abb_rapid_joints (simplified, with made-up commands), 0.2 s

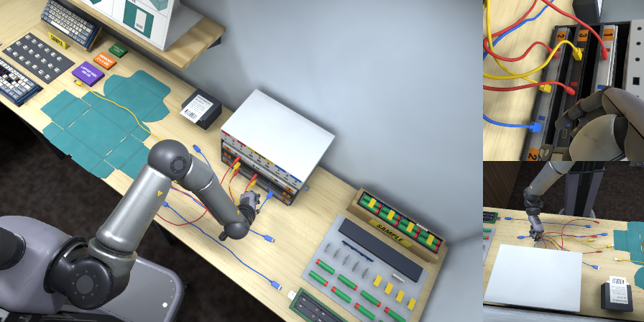R joints 112 4 -41 113 -38 63 -9, 450 -399 102, 31 -49 -82, 84 54 0, 12, tips 13 22 104, 13 57 105, 6 36 62, -8 34 55. Torso joints 834. Base. Camera 81 -431 1130, 44 12 -89, 36 -93 5
MoveAbsJ [111.8,4.2,-40.6,113.4,-38.3,63.1,-9.3], v10, fine, tool0;
g_MoveTo 12.4;
Set_thumb [13.1,21.7,103.9];
Set_index [13.0,57.4,104.7];
Set_middle [5.6,36.1,62.1];
Set_ring [-8.1,33.9,55.0];
Set_torso [834.0];
Set_base [0.0,0.0,0.0];

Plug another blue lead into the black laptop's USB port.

MoveAbsJ [110.2,7.7,-39.9,112.9,-32.8,58.7,-6.1], v200, fine, tool0;
g_MoveTo 15.5;
Set_thumb [13.1,19.4,104.2];
Set_index [12.7,59.2,104.9];
Set_middle [5.5,36.1,62.8];
Set_ring [-7.8,33.9,55.2];
Set_base [0.1,0.0,0.0];
